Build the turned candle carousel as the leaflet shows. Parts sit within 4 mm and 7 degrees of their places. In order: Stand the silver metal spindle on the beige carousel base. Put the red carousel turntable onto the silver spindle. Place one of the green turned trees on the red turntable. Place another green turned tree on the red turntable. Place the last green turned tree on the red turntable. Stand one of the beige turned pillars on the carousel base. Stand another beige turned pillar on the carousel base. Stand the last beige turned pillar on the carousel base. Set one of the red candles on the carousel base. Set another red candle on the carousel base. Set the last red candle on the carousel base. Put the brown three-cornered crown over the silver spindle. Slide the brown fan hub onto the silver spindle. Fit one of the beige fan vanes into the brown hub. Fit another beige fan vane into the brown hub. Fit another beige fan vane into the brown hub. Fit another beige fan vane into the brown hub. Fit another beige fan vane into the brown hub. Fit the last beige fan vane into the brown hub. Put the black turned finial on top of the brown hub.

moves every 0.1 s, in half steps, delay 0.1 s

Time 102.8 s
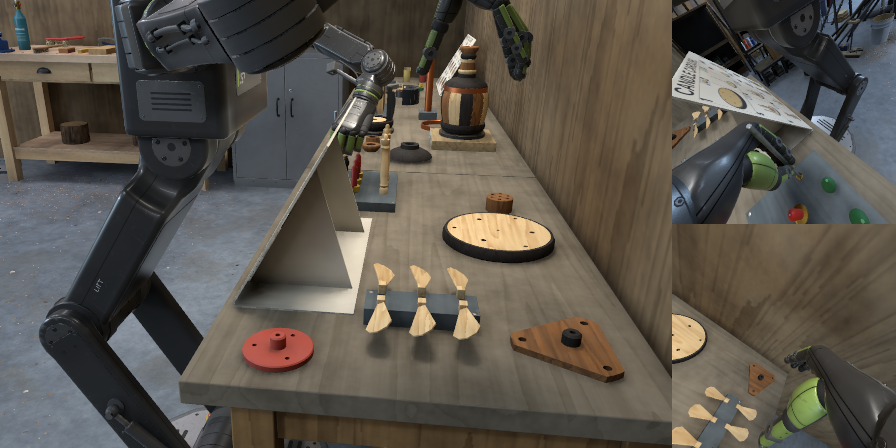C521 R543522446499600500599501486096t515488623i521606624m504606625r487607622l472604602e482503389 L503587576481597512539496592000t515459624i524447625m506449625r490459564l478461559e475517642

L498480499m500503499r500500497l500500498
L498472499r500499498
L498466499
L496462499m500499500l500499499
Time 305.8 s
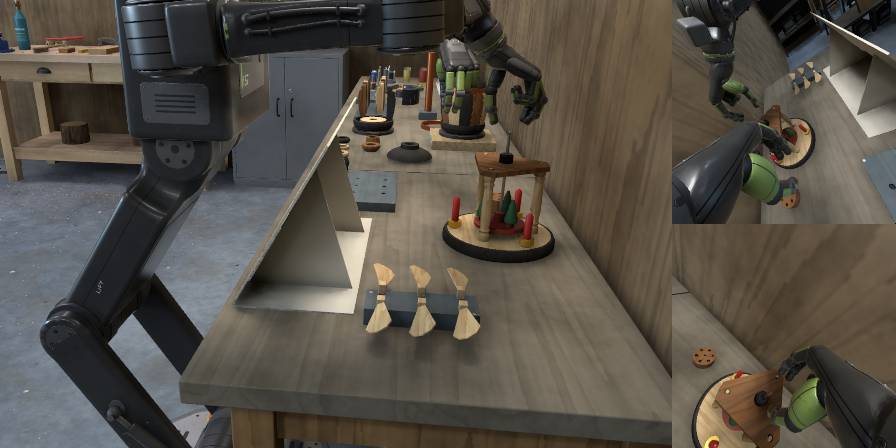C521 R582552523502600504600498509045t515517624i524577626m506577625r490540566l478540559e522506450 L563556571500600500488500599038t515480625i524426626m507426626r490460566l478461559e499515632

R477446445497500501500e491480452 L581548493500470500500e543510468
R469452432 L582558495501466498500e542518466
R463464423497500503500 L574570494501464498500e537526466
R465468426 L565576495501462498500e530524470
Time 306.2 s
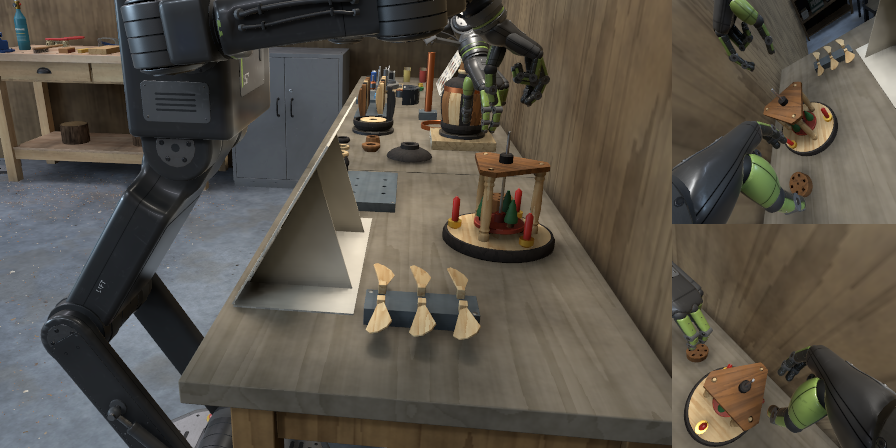C521 R578542513501600502600499509045t515517624i524577626m506577625r490540566l478540559e520501439 L581567570499600500468500595080t515501625i524406625m507406626r490460566l478461559e508517625

R469476436497500501500 L554586498501464498500
R474484446 L543592498501466498500
R480488459 L528586499501470498500
R485494471499500502500 L513576498501478498500
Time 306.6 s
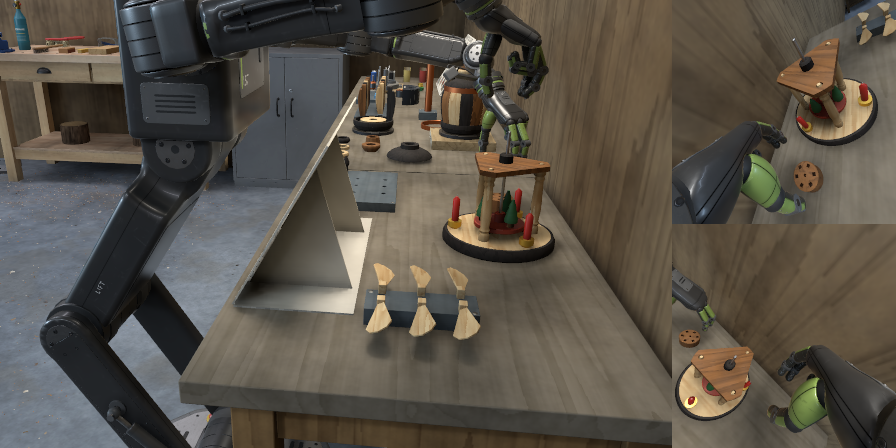C521 R571537499501600501600499509045t515517624i524577626m506577625r490540566l478540559e515499426 L594585569499600500444500583080t515501625i524406625m507405626r490460566l478461559e514524619

R489496483 L505558498501484498500
R496496494 L500538500501490498500
L498518499
hold
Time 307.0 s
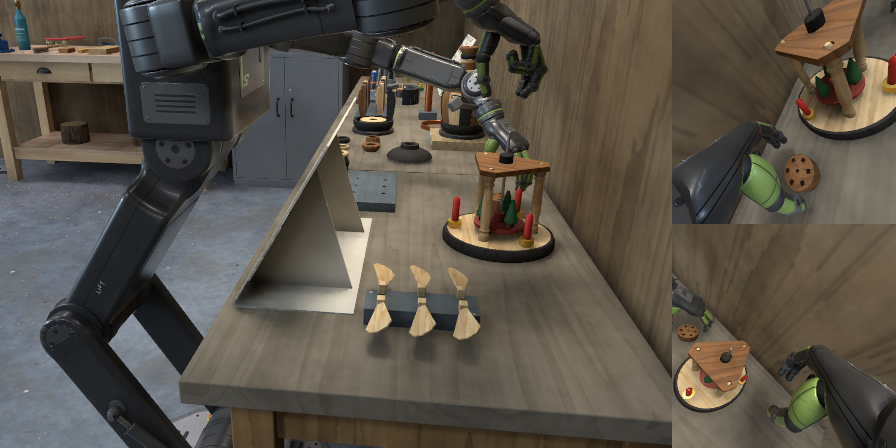C521 R570536495500600500600500509045t515517624i524577626m506577625r490540566l478540559e513498422 L596599570500600500434500575080t515501625i524406625m507405626r490460566l478461559e514529617

R497498497
hold
hold
hold
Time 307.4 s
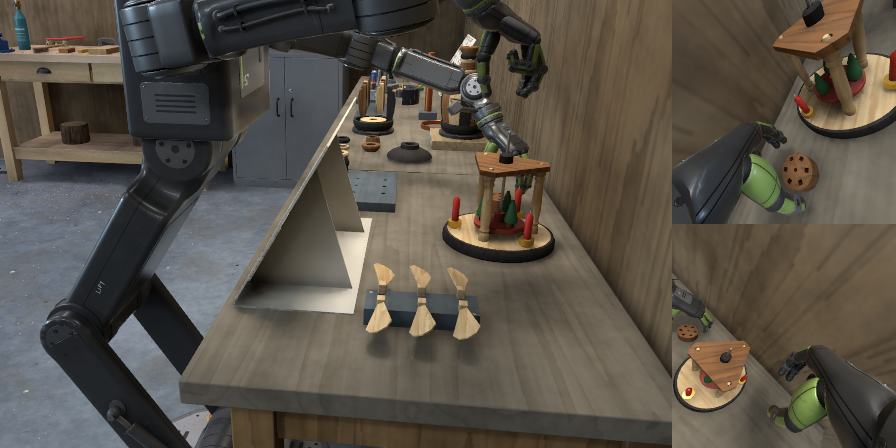C521 R570536495500600500600500509045t515517624i524577626m506577625r490540566l478540559e513498422 L596600570500600500434500575080t515501625i524406625m507405626r490460566l478461559e514530616

hold
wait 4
L496516499
L496534501
L496538501
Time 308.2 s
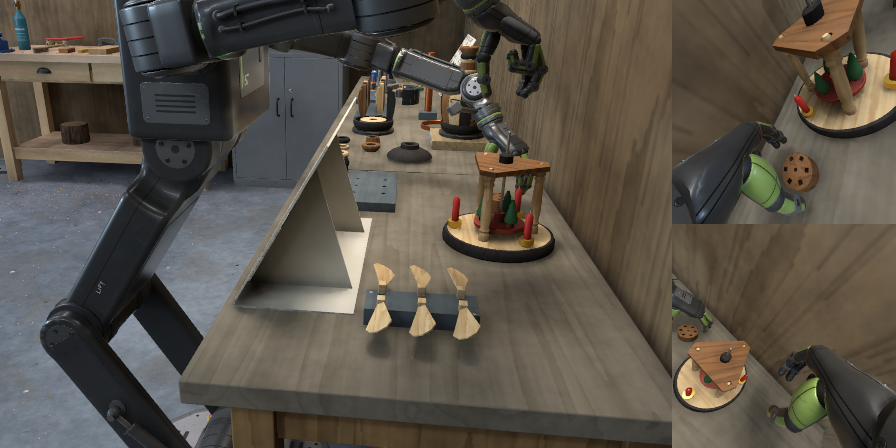C521 R570536495500600500600500509045t515517624i524577626m506577625r490540566l478540559e513498422 L596601570500600500434500575080t515501625i524406625m507405626r490460566l478461559e514531616

L496530499
L497522497
L497514497e503506491
Le505498493
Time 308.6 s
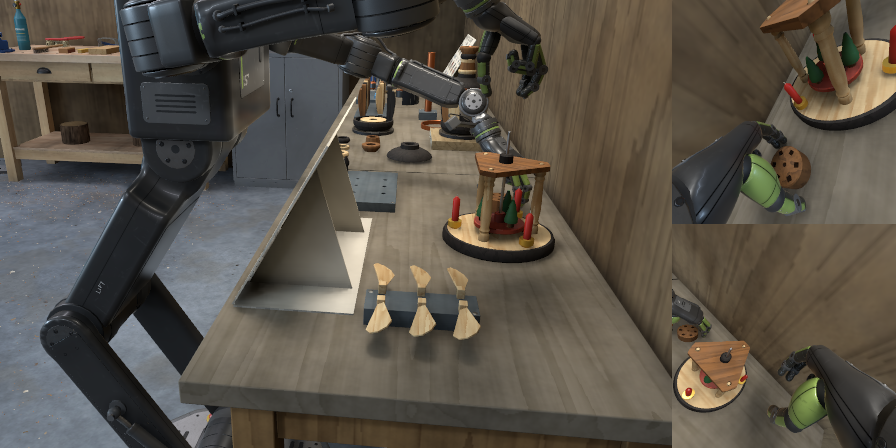C521 R570536495500600500600500509045t515517624i524577626m506577625r490540566l478540559e513498422 L596608570500600500434500575080t515501625i524406625m507405626r490460566l478461559e515535614

L498500499
hold
hold
Lt500496500i500505500m500504500
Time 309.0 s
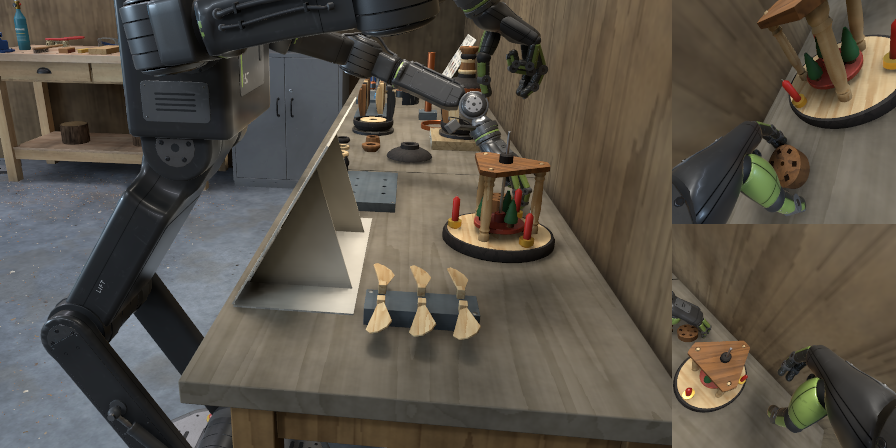C521 R570536495500600500600500509045t515517624i524577626m506577625r490540566l478540559e514498422 L596610570500600500434500575080t515501625i524406625m507405626r490460566l478461559e515534614

hold
Lt500496500i500505500m500504500
Lt500496500i500505500m500505500
Lt500496500i500505500
Lt500496500i500505500m500505500
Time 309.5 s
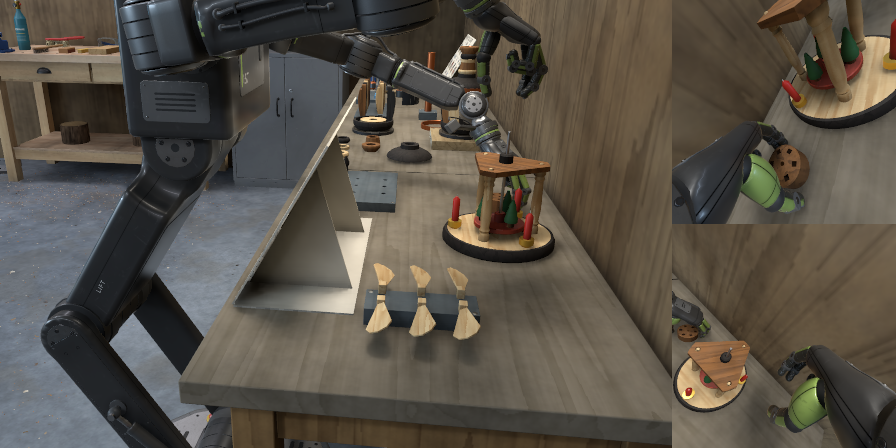C521 R570536495500600500600500509045t515517624i524577626m506577625r490540566l478540559e514498422 L596610570500600500434500575070t515496625i524412625m507410626r490460566l478461559e515534614

Lt500496500i500505500m500505500
Lt500496500i500505500m500505500
Lt500496500i500505500m500505500
Lt500496500i500505500m500506500
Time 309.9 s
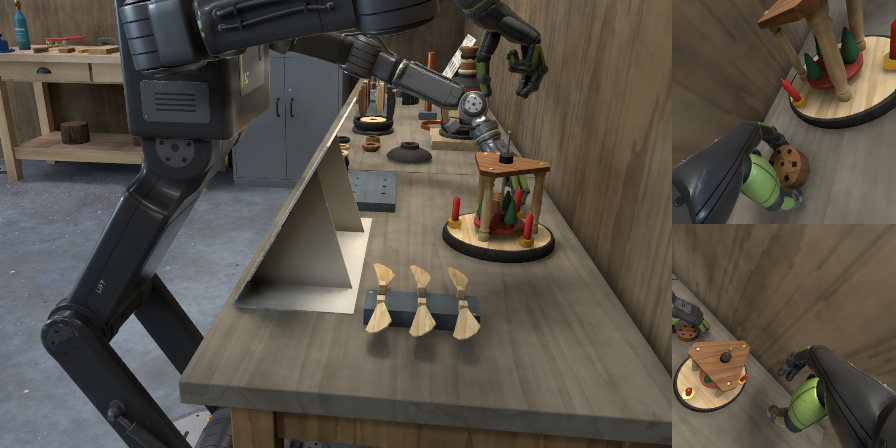C521 R570536495500600500600500509045t515517624i524577626m506577625r490540566l478540559e514498422 L596610570500600500434500575059t515492625i524418625m507417626r490460566l478461559e515534614

Lt500501500i499500500m500506500
Li500499500m500502500
Lt500495500i500502500m500501499r500500499
Lt501490500i500504500m500502499r500500497l501499498
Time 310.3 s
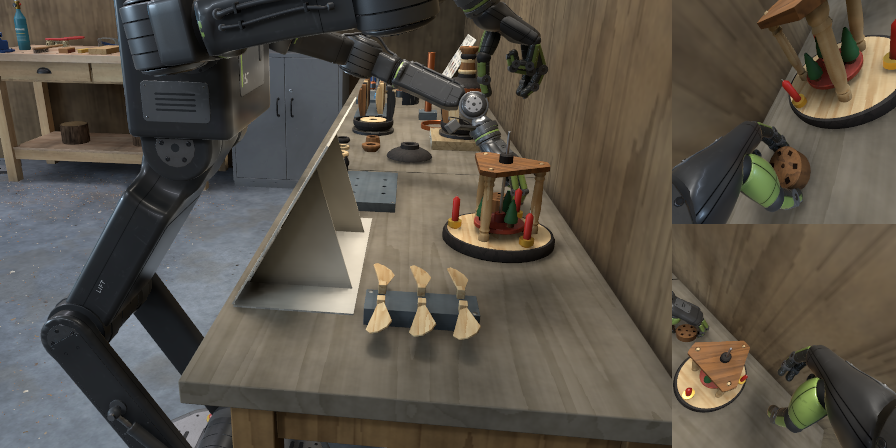C521 R570536495500600500600500509045t515517624i524577626m506577625r490540566l478540559e514498422 L596610570500600500434500575056t515492625i524420626m507421626r490460566l478461559e515534614

L496496499
L496490499i500504499m500504499r500500497l501499497
L497484497i500505499r500500497
L499476497t500493499l500500498
L498472499r500500497l500500498
